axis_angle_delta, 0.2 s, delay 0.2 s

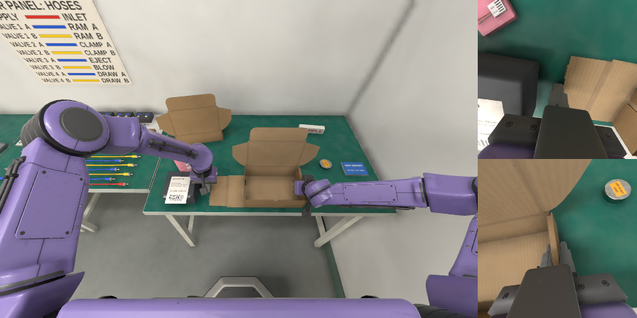R 519 -251 28, 63 0 -78, -1 -100 0, 13. L 504 130 20, 0 0 -100, -1 -100 0, 0. Base. Head 0 52. Camera 124 0 699, 62 0 -79, 0 -100 0

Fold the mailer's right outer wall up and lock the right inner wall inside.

right position: 0.2 -0.2 -0.4; rotation: -0.14 -0.99 0.00 1.2; gripper: 0.0
left position: 0.0 -0.1 -1.0; rotation: 0.60 -0.14 -0.79 0.1
base: 0.0 0.0 0.0
head: -0.1 -0.1
